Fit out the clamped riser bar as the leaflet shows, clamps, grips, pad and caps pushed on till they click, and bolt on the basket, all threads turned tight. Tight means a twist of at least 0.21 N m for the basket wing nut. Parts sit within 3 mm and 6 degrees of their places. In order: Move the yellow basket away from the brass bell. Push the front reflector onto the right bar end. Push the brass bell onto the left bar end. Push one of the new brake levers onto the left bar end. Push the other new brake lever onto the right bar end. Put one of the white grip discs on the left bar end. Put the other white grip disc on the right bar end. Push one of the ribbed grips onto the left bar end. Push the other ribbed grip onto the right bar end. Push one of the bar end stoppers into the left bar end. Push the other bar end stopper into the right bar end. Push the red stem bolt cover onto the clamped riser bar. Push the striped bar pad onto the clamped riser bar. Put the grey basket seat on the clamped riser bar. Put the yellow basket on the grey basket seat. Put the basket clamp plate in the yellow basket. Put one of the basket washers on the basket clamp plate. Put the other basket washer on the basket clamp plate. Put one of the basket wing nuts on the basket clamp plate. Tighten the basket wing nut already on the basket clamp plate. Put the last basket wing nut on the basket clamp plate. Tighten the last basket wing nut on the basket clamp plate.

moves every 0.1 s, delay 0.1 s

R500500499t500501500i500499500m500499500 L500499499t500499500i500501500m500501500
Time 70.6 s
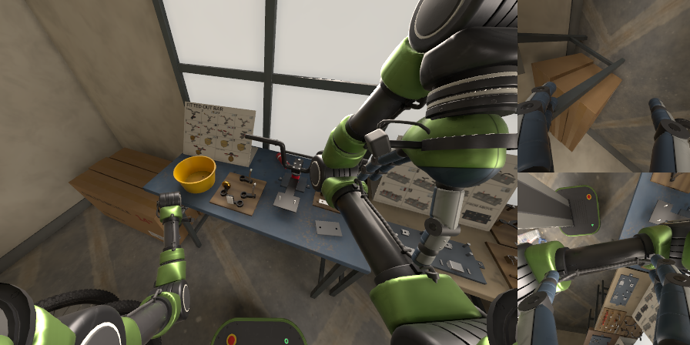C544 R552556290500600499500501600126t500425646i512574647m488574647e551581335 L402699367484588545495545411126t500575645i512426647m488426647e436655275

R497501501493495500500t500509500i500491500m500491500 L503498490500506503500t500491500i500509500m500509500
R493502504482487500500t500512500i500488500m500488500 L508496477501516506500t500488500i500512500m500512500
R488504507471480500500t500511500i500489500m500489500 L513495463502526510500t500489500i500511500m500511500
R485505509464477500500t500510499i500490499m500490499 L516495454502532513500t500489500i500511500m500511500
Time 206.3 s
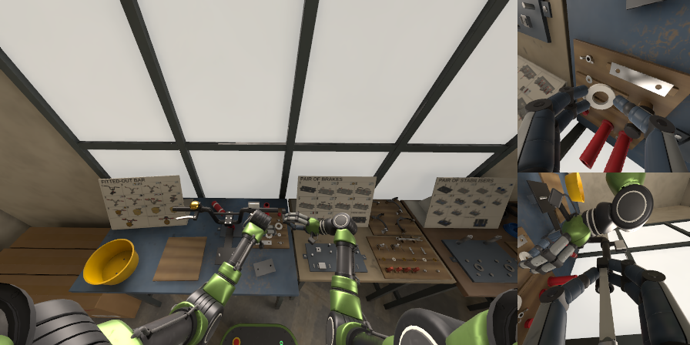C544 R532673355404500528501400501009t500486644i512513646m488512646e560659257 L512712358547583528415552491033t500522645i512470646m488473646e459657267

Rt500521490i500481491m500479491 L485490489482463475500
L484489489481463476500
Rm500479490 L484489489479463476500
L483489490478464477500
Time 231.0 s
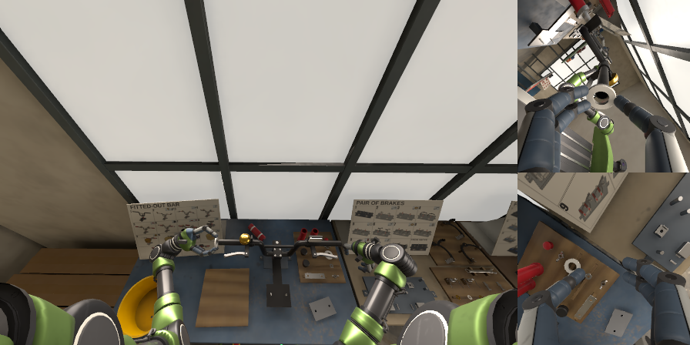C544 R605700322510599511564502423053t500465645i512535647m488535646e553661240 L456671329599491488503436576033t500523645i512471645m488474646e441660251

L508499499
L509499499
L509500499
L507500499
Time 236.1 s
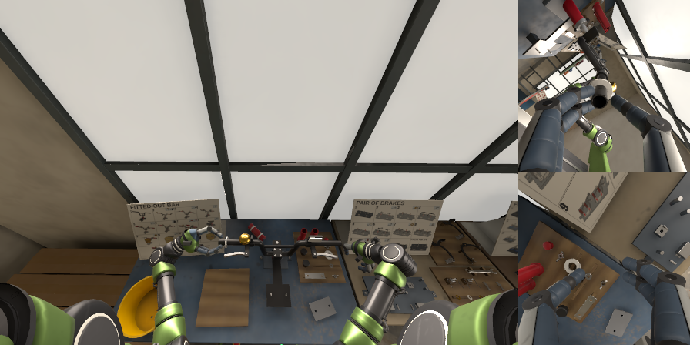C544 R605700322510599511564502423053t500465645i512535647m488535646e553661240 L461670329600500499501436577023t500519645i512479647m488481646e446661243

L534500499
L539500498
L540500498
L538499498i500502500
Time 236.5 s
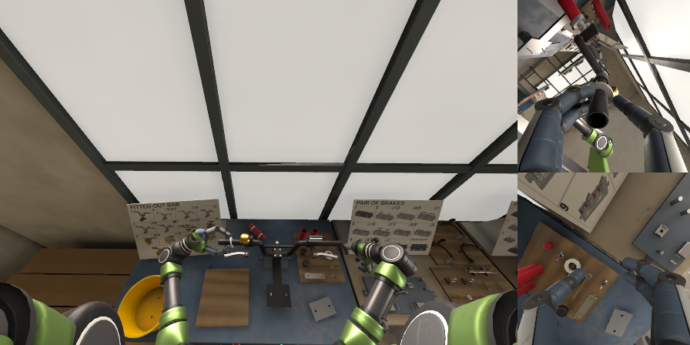C544 R605700322510599511564502423053t500465645i512535647m488535646e553661240 L471671329600500498501436577025t500522645i512479647m488480647e447661240

L532500499
L524500499
L515500499
hold
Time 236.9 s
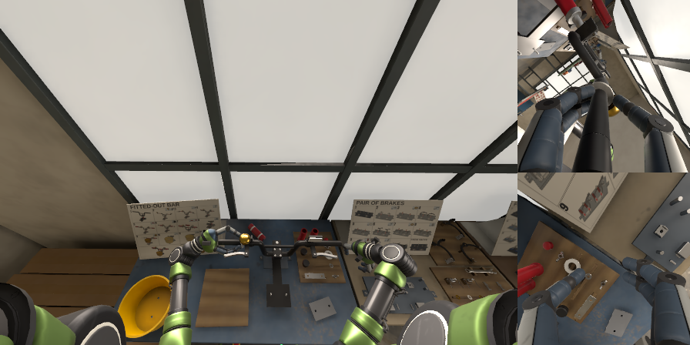C544 R605700322510599511564502423053t500465645i512535647m488535646e553661240 L480671329600500498501436577025t500522645i512479647m488480647e447661236

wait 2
Lm500499500
L501499499
R499501500 L498499499t500504500i500497500m500495500
R494509504500498502500 L483499499t500510500i500490499m500487500
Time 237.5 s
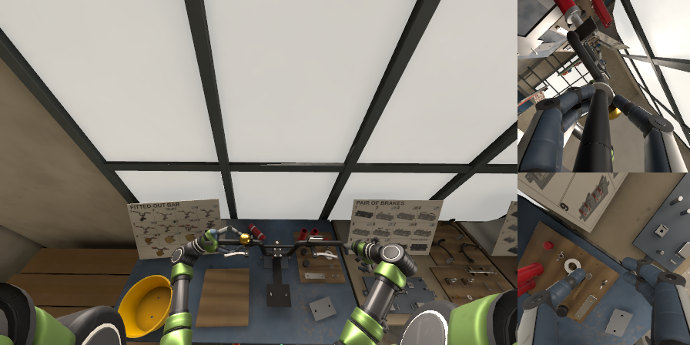C544 R606700322510599511564502423053t500465645i512535647m488535646e554661240 L482671329600500499501436577025t500522645i512479647m488480646e448661236

R488519510500496505500 L464499499i500488499m500489500
R481530518498493507500 L445499499i500491500m500493500
R476537525496490508500 L433499499500499500500i500497500m500499500
R473534527492488506500 L430498494500497500500
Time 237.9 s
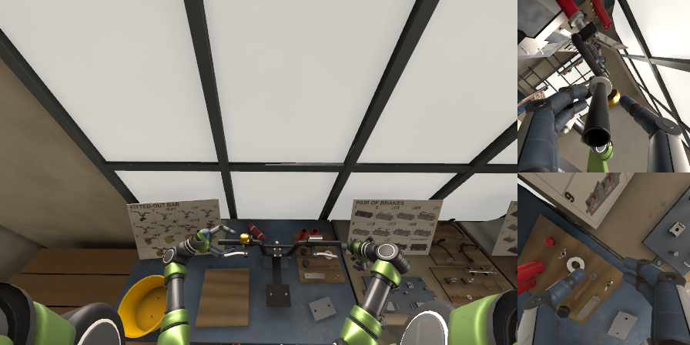C544 R602706325505599511567504426053t500465645i512535647m488535646e554661241 L471671330600500499501436577045t500531646i512469646m488469647e447661238

R474525526490487504500 L433497486501493500500i500501500
R480514518491490502500 L444496477501488501500
L457495471501485501500
L473496475501487501500
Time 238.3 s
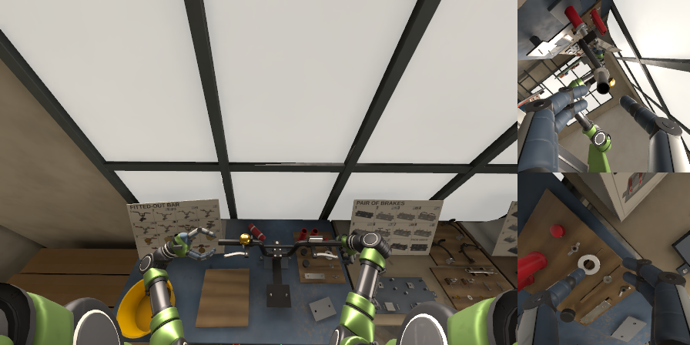C544 R595714332500600501575501434053t500465645i512535647m488535646e560661247 L452670326600501507495436576045t500532646i512469646m488469647e447661241

hold
L495498492
hold
hold
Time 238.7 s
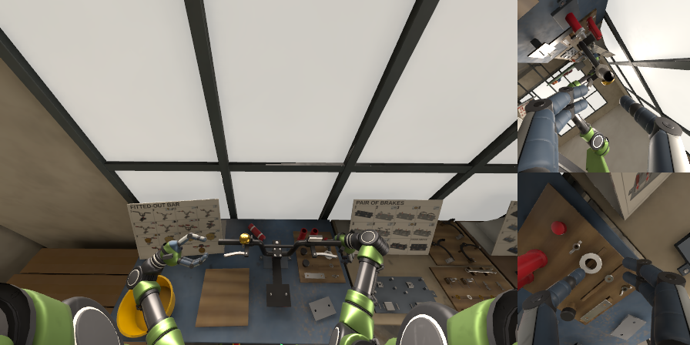C544 R594714333500600500576500435053t500465645i512535647m488535646e560661250 L447669322599501517488435575045t500532646i512470646m488470647e451661238

hold
hold
hold
hold
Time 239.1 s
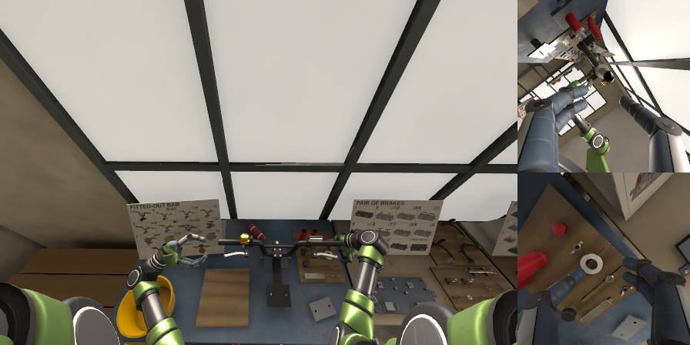C544 R594714333500600500576500435053t500465645i512535647m488535646e560661249 L447669321599501517488435575045t500532646i512470646m488470647e451661237

L499500499
hold
hold
hold
hold
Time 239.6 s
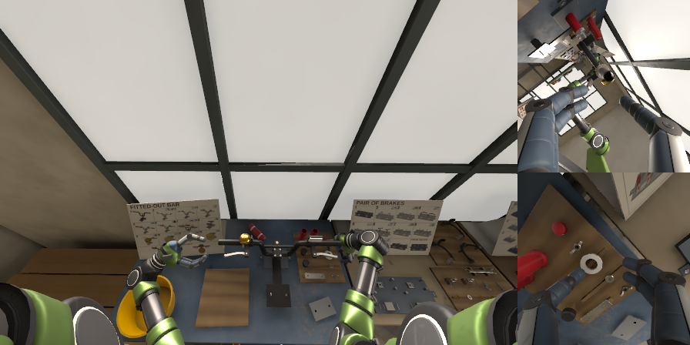C544 R594714333500600500576500435053t500465645i512535647m488535646e560661249 L446669321599501516488435575045t500532646i512470646m488470647e451661237

R490510505
R482521510
R480529511
R486529507
R493522503
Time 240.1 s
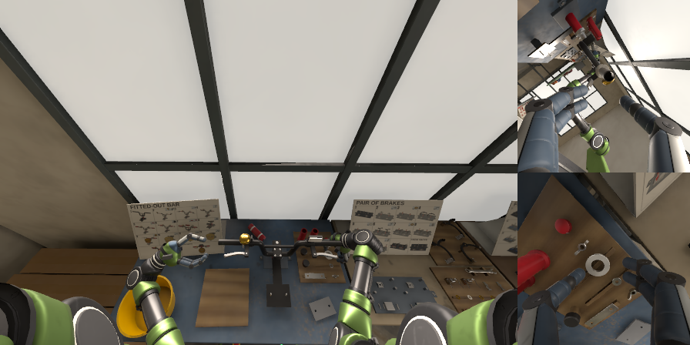C544 R590719335500600500576500435053t500465645i512535647m488535646e560660250 L446669321599501517488435575045t500532646i512470646m488470647e451661238

hold
hold
hold
hold
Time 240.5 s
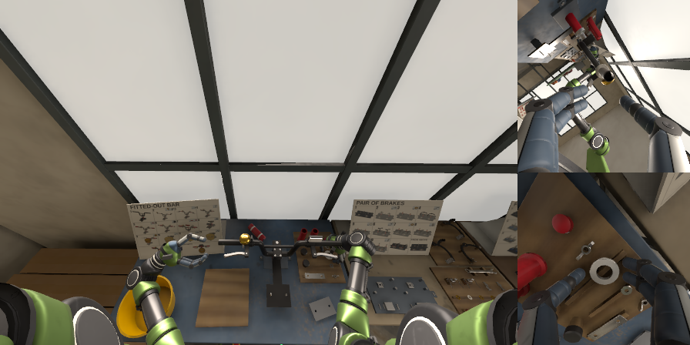C544 R588724336500600500576500435053t500465645i512535647m488535646e560660250 L446669321599501516488435575045t500532646i512470646m488470647e451661237

hold
Rt500505500i500495500m500495500
hold
Rt500505500i500495500
Rt500505500i500499500m500495500
Rt500505500i500501500m500495500
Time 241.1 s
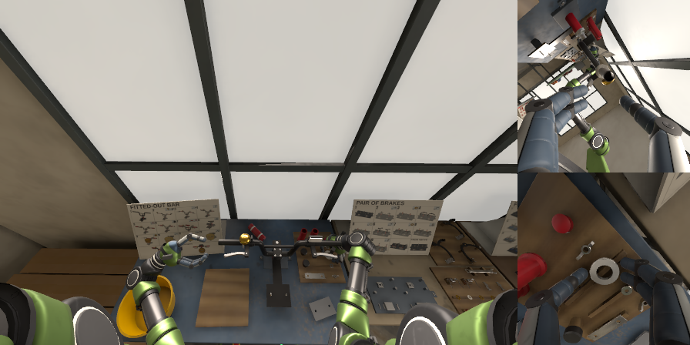C544 R588724336500600500576500435045t500469645i512531647m488531646e560660250 L446669321599501516488435575045t500532646i512470646m488470647e451661238

Rt500505500m500495500
Rt500505500m500495500
Rt500505500m500495500
Rt500502500i500498500m500499500
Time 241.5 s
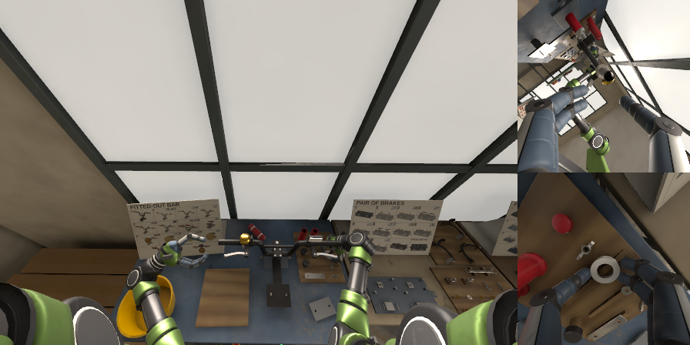C544 R588724336500600500576500435038t500474646i512532647m488526647e560660250 L446669321599501516488435575045t500532646i512470646m488470647e451661238

Rt500506498i500494499m500495499
Rt500511496i500490498m500491497
Rt500512496i500490498m500489497
Rt500512496i500490498m500487496
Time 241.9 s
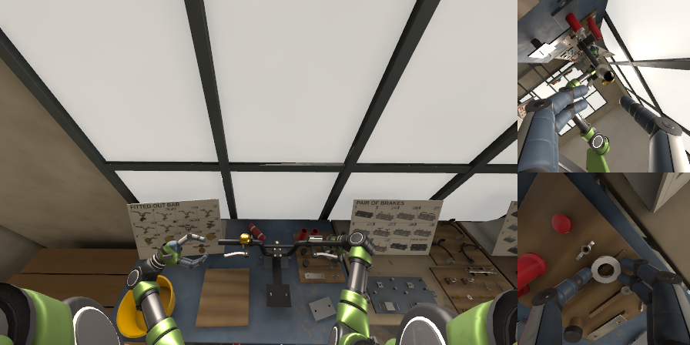C544 R588724336500600500576500435034t500476645i512530646m488526647e560660250 L446669321599501516488435575045t500532646i512470646m488470647e451661238

hold
hold
R500487500500501501500
R501475500499502504500
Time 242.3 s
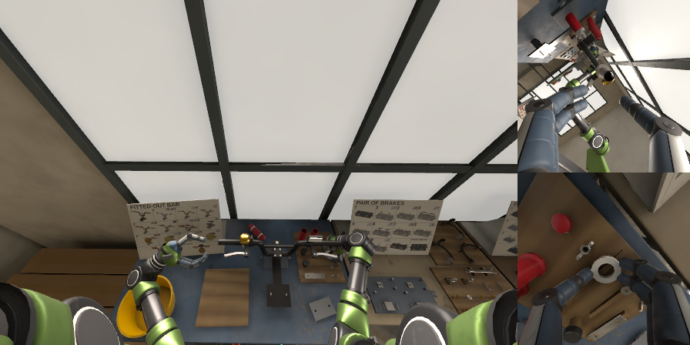C544 R588724336500600500576500435033t500477645i512529646m488525646e560660250 L446669321599501516488435575045t500532646i512470646m488470647e451661238

R504467500498507513500
R507466499496512524500t500507498i500495499m500491498
R509466497495516533500
R510465496495516539500t500508498i500494499m500490497
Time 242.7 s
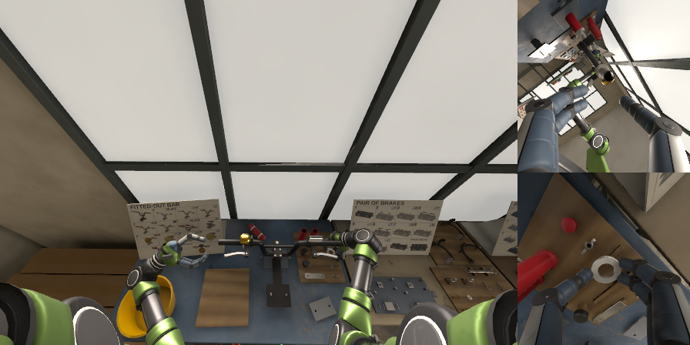C544 R589717336490599499572506431033t500477645i512529646m488525646e562660252 L446669321599501516488435575045t500532646i512470646m488470647e451661238

R510462494496515541500t500510497i500493499m500489497
R510458493498513543500t500508498i500494499m500490497
R510455491500510543500t500510498
R509453490501508544500t500511497i500493499m500488497
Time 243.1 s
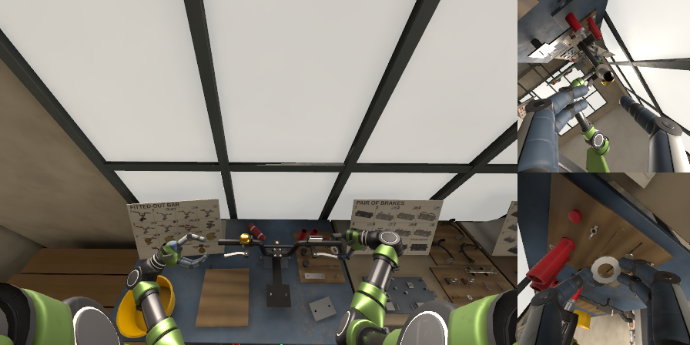C544 R590706335450587499552529420033t500476645i512529646m488525646e569659257 L446669321599501517488435575045t500532646i512470646m488470647e451661237

R508452489502506544500t500512496i500492498
R507452488503504545500
R504452487504501545500
R500453487506498544500
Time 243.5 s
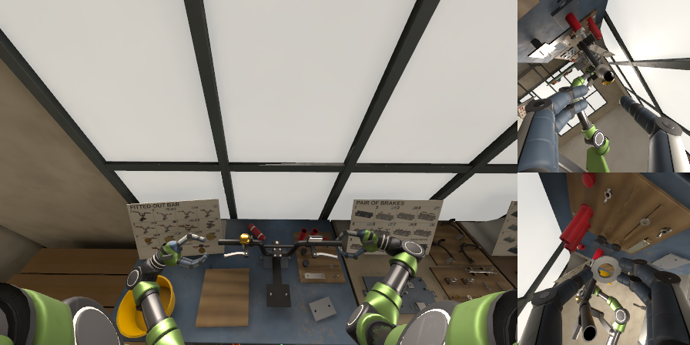C544 R592691333417556506527549417033t500477645i512529646m488525646e577657260 L446669321599501517488435575045t500532646i512470646m488470647e451661237

R493456487507494542500
R487461488507492538500
R488472491506493527500
R491484494
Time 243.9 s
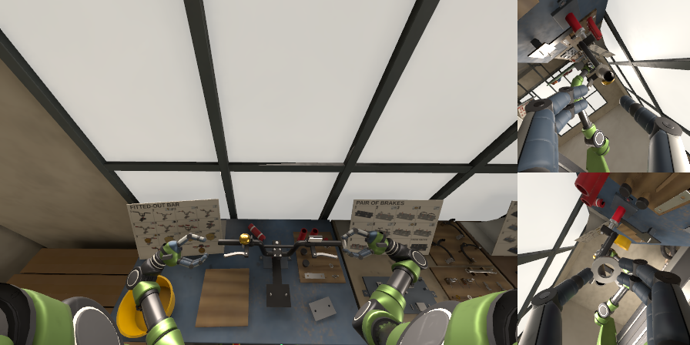C544 R591676329401514505505561421033t500477645i512529646m488525646e581655262 L446669321599501516488435575045t500532646i512470646m488470647e451661238

Rt500509498i500493499m500489497
Rt500507498i500495499m500490497
hold
Rm500491498
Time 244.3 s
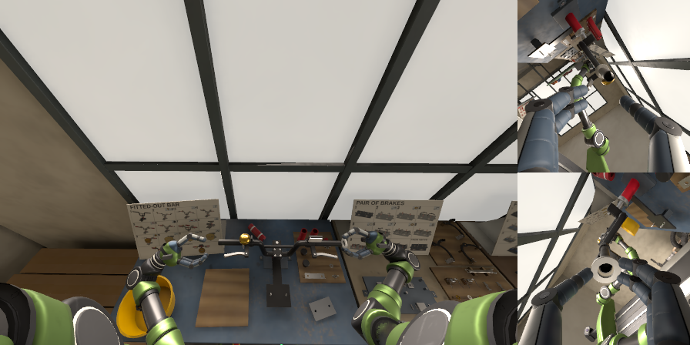C544 R589672328400500501499564423033t500477645i512529646m488525646e581655262 L446669321599501516488435575045t500532646i512470646m488470647e451661237

hold
hold
R499499499
L499500499
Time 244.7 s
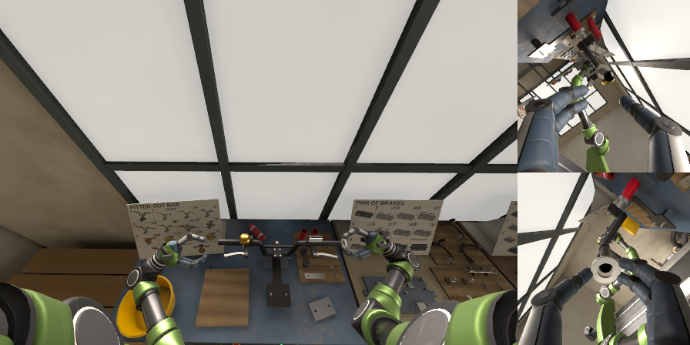C544 R589672328400500501499564423034t500476645i512529646m488525646e581655262 L446669321599501516488435575045t500532646i512470646m488470647e451661237

hold
R499499499
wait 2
R495497498500498501500
R492496497500497501500
R490496497500496501500
R491497498
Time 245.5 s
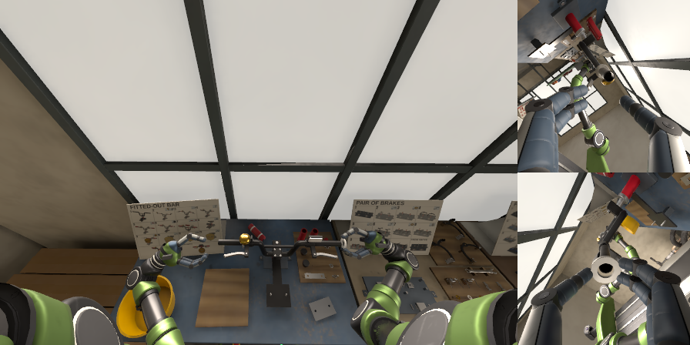C544 R587671327400500499500564423034t500476645i512529646m488525646e580655262 L446669321599501516488435575045t500532646i512470646m488470647e451661238

R491498499
R492499499
R491499499
R490500499
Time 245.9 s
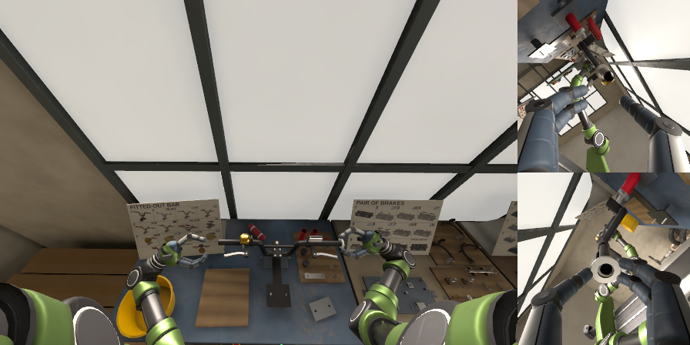C544 R585671327400499497502564423034t500476645i512529646m488525646e579656262 L446669321599501516488435575045t500532646i512470646m488470647e451661238

hold
R494499499
hold
R499499499
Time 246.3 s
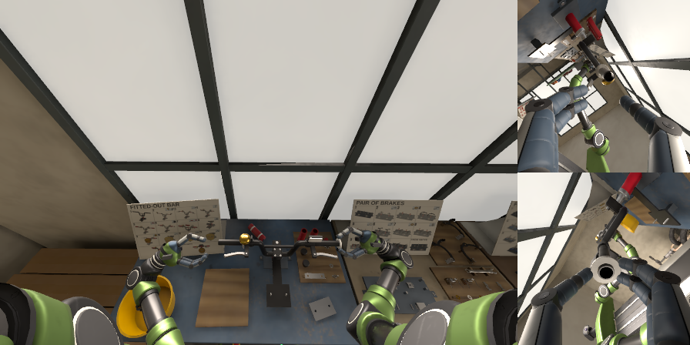C544 R583671327400499497502564423034t500476645i512529646m488525646e577657261 L446669321599501516488435575045t500532646i512470646m488470647e451661238

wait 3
R494499499
R489499499
R485499500
R485499499
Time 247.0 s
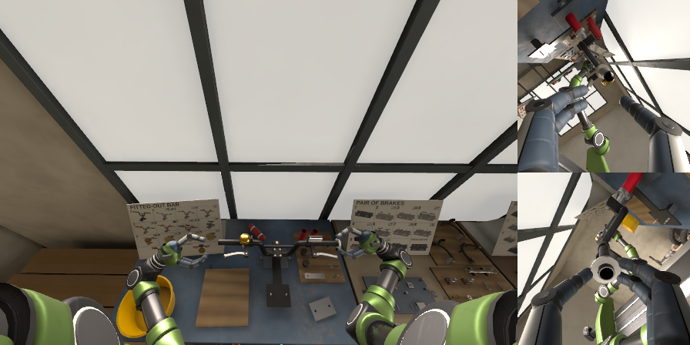C544 R581671327400499497502564423034t500476645i512529646m488525646e576657260 L446669321599501516488435575045t500532646i512470646m488470647e451661238

R489499499
hold
hold
hold
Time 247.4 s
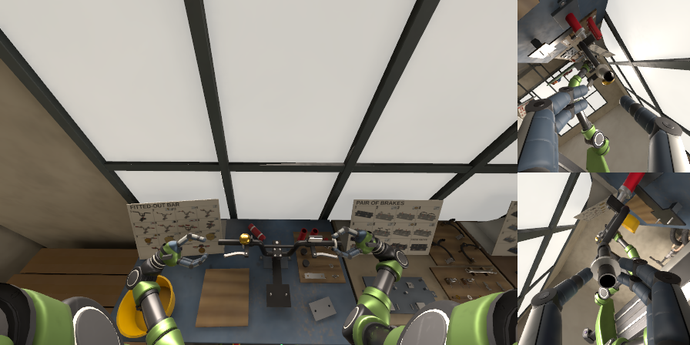C544 R578671327400499497502564423034t500476645i512529646m488525646e574658259 L446669321599501516488435575045t500532646i512470646m488470647e451661238

hold
Rt500504500i500497500m500495499
Rt500501500i500499500m500499500
Rt500499500i500501500m500501500
Rt500497500i500503500m500503500
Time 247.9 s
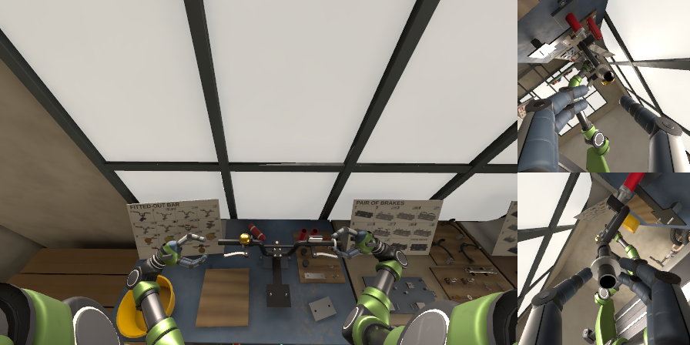C544 R578671327400499497502564423035t500476645i512530647m488526647e573658259 L446669321599501516488435575045t500532646i512470646m488470647e451661238

Ri500503500m500503500
Rt500498500
Rt500496500i500501500m500502500
Ri500498500
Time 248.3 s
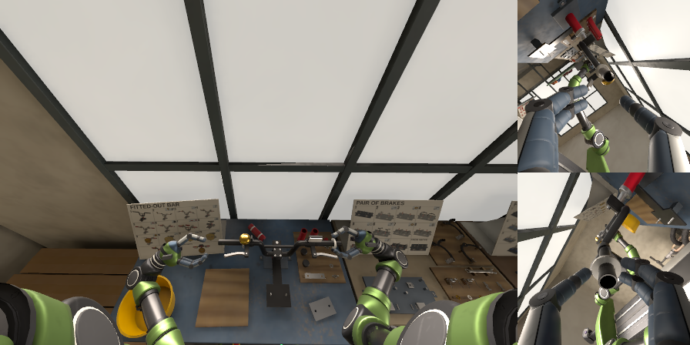C544 R578671327400499497502564423041t500473645i512532646m488529647e573658259 L446669321599501516488435575045t500532646i512470646m488470647e451661238

Rt500497500
hold
R503499499500501500500t500499500
R511499499500503500500
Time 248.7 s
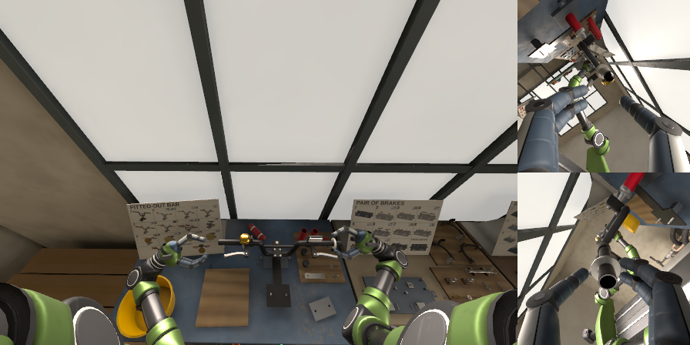C544 R578671327400499497502564423044t500470645i512531647m488530647e573658259 L446669321599501516488435575045t500532646i512470646m488470647e451661238

R514499499500504500500
hold
hold
R502499499
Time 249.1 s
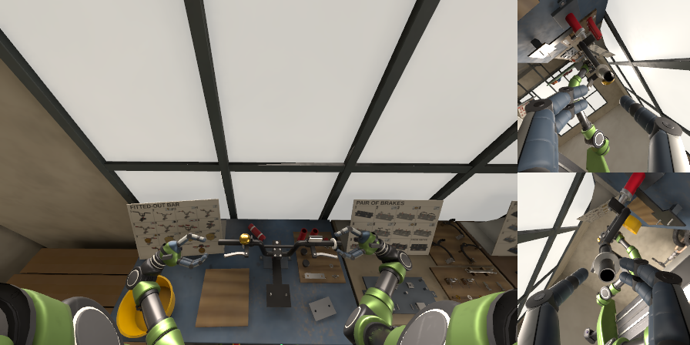C544 R581671327400499501499564423044t500469645i512531647m488530647e575657259 L446669321599501516488435575045t500532646i512470646m488470647e451661238

hold
hold
Rt500501500i500498500m500498500
Rt500505500i500490500m500494500
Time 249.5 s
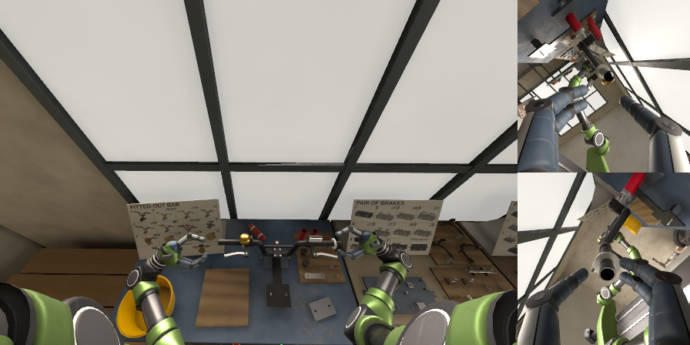C544 R582671327400499501499564423044t500469645i512530647m488530647e575657259 L446669321599501516488435575045t500532646i512470646m488470647e451661238

Ri500495500
Rt500505500i500495500m500494500
Rt500505500i500496500m500495500
Rt500504500
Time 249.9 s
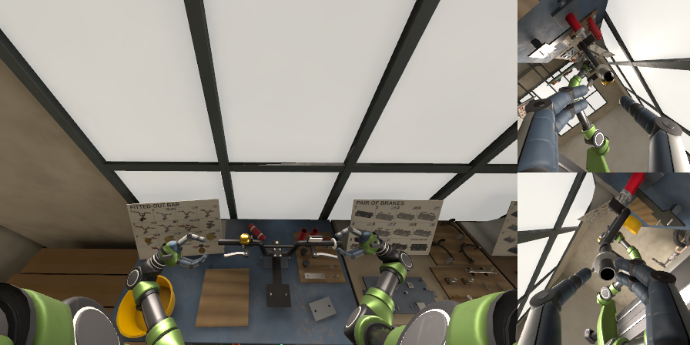C544 R582671327400499501499564423032t500474645i512524647m488523647e575657259 L446669321599501516488435575045t500532646i512470646m488470647e451661238

Rt500506499i500495499m500495499
Rt500501500i500499500m500499500
Ri500499500
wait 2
R492500499
R481499499
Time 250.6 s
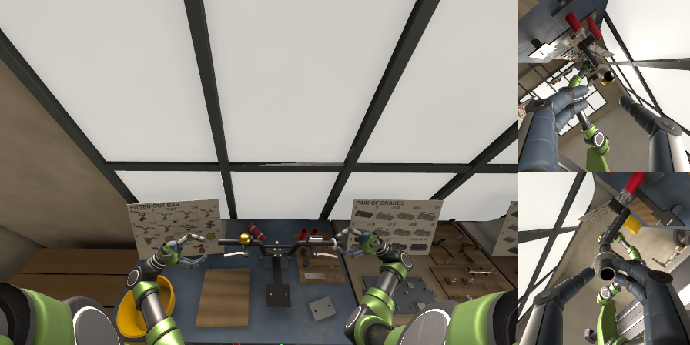C544 R582671327400499501499564423026t500478645i512521647m488520647e575657259 L446669321599501516488435575045t500532646i512470646m488470647e451661238

R471499499
R465499499
R463499499t500501500
R464499499i500499500
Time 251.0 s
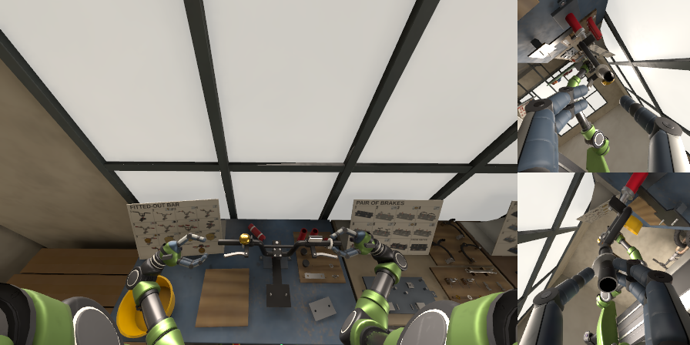C544 R575671327400499501499564423026t500478645i512521647m488520647e570659256 L446669321599501516488435575045t500532646i512470646m488470647e451661238

R469499499
R475499499
R483500499i500498500
hold
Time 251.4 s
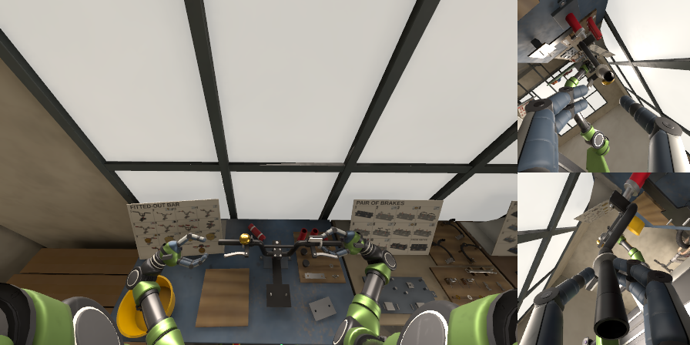C544 R565671328400499501499564423025t500478645i512521647m488520647e565660252 L446669321599501516488435575045t500532646i512470646m488470647e451661238

hold
hold
Ri500498499
hold
